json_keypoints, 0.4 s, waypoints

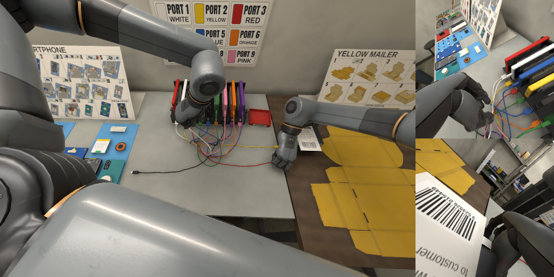R 445 -167 0, -5 11 -99, -99 -14 4, 2, tips 17 32 108, 25 59 109, 6 43 75, -13 40 66. L 430 167 154, 26 -24 -94, 30 -90 31, 16, tips 17 -30 124, 25 -63 125, 6 -63 125, -13 -40 66. Base. Head 18 58. Camera 115 22 576, 51 17 -84, 31 -95 0
{"right": {"points": [451.7, -179.8, 119.4, 456.5, -165.2, -0.2, 434.2, -168.2, 0.7], "thumb": [17.4, 32.2, 107.7], "index": [25.0, 58.9, 109.2], "middle": [5.6, 43.5, 74.5], "ring": [-13.1, 40.2, 66.4]}, "left": {"points": [398.3, 195.3, 266.7, 435.0, 150.6, 160.0, 424.2, 183.1, 148.8], "thumb": [17.0, -30.4, 123.7], "index": [24.9, -62.9, 124.7], "middle": [5.6, -63.1, 124.8], "ring": [-13.1, -40.2, 66.4]}, "base": [0.0, 0.0, 0.000], "head": [0.318, 1.005]}

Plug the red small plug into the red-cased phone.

{"right": {"points": [451.9, -179.8, 118.7, 455.5, -165.5, -0.8, 435.7, -168.3, -0.1], "thumb": [18.3, 35.8, 105.9], "index": [24.8, 53.0, 106.5], "middle": [5.6, 43.5, 72.5], "ring": [-13.1, 40.2, 64.4]}, "left": {"points": [352.9, 160.9, 252.5, 402.2, 86.2, 170.6, 391.4, 112.5, 148.1], "thumb": [17.1, -30.2, 123.8], "index": [25.0, -62.6, 124.7], "ring": [-13.5, -40.2, 66.5]}, "head": [0.319, 1.005]}
